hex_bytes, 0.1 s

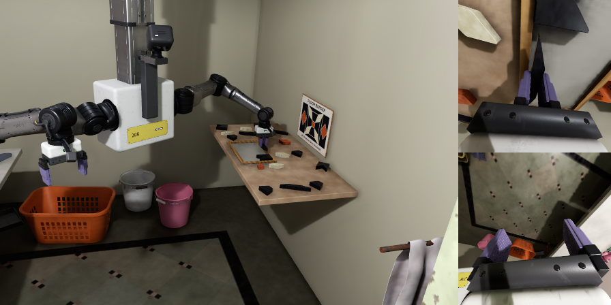R -449 506 974, 0 100 0, -69 0 -73, 94. L 236 757 1962, 0 100 0, -98 0 -22, 17. Base. Camera 1636, 2 39 92, 100 -6 0

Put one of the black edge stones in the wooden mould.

8008008008008008000007F3802805800800800E96800800800
